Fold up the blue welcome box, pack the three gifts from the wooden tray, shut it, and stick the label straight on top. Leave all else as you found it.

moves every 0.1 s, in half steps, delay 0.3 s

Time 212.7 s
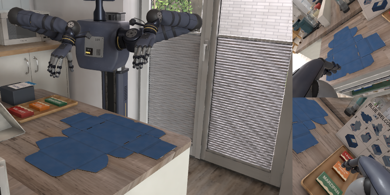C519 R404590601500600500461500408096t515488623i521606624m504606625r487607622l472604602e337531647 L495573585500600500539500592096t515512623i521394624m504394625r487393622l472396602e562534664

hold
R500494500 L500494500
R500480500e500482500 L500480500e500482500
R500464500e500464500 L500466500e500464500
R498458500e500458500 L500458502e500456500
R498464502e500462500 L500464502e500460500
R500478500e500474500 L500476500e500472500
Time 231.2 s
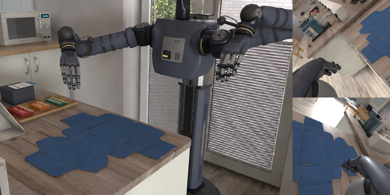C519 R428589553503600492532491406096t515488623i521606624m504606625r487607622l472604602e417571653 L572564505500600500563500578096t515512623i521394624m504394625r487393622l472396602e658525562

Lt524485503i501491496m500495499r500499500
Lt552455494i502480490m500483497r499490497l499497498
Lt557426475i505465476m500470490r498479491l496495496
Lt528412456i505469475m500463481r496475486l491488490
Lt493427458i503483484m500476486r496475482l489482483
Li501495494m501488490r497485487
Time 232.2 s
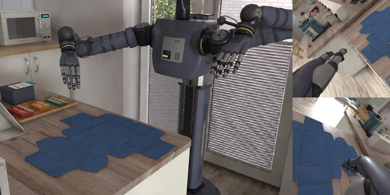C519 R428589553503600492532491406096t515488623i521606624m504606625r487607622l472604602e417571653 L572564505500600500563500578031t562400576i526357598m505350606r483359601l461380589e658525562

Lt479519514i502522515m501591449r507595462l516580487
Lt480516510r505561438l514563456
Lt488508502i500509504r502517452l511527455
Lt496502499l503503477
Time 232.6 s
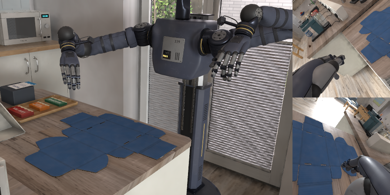C519 R428589553503600492532491406096t515488623i521606624m504606625r487607622l472604602e417571653 L572564505500600500563500578000t545413592i529381617m505452600r488446608l467437602e658525562

Lt499502500m500499495r500499495
Rt501501500i500501500 Lm500499495l501500498
Rt524515503i501509496m500505499r500501500 Lt499502501l500498497
Rt552545494i503520490m500517497r499510496l499502498
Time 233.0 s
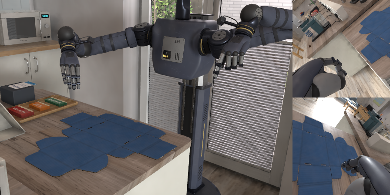C519 R428589553503600492532491406096t515488623i521606624m504606625r487607622l472604602e417571653 L572564505500600500563500578000t534420594i529390621m505461567r490463560l478464558e658525562

Rt557573475i505535476m500530490r498521491l496505496 Ll500499499
Rt528588457i505531475m500537481r496525487l491513490 Ll500500499
Rt493573458i503517484m500528481r496525482l489518484
Ri501505494m501514489l492515485
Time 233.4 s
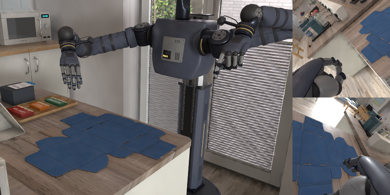C519 R428589553503600492532491406082t567529618i524626614m504624622r487618618l471605602e417571653 L572564505500600500563500578000t533422595i529390621m505460564r490462558l478462555e658525562

Rt485515492i500500499m501504496r499506495l497503496
Rt492502502i501494506m500486511r500496504l499500500 Ll501500500
Rt492493510i502486513m500439522r502466519l501486510
Rt487486515i502474520m500398494r505416508l508447514
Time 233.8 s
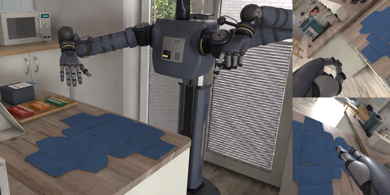C519 R428589553503600492532491406032t562600576i527642598m505652604r483642601l461621588e417571653 L572564505500600500563500578000t533422595i529390621m505460564r490462558l478462554e658525562

Rt479481514m501410450r507404465l516421487
Rt480488508m498452444r505437439l515436458
Rt487493503i500491504m499491467l511474454
Rt495496500m501500488l503498474
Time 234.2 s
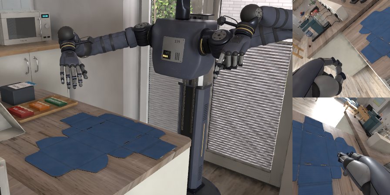C519 R428589553503600492532491406000t546587592i529619617m505549601r488556609l467563603e417571653 L572564505500600500563500578000t533422595i529390621m505460564r490462558l478462554e658525562

Rt499497501
R497504500t500497501r500500498l500500497 L491506495499504501500
R488514495497504500500t500498500 L468528479497514503500
R478524491494508500500m500500499 L446548461497522506500
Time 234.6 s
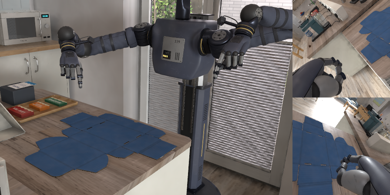C519 R428589553503600492532491406000t533580594i529610621m505540565r490537560l478537556e417571653 L572564505500600500563500578000t533422595i529390621m505460564r490462558l478462554e658525562

R475530488493508499500 L434558453497526506500
R477530490494508497500 L433558452496528507500
R477528493496508499500 L433554455495528509500
R477526493494508500500 L433554455495528509500
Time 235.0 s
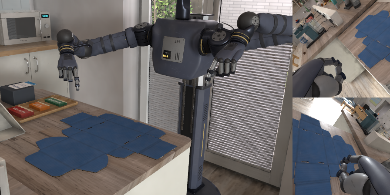C519 R425594551503599488528488405000t533578594i529610621m505540564r490537559l478537555e417573654 L562572498497600499574503568000t533422595i529390621m505460564r490462558l478462554e654532549

R478526491493508499500 L431554454495528509500
R478528491493510499500 L430556452493528507500
R480528492496510499500 L430556452495526506500
R483528492496508499500 L431556454496526507500
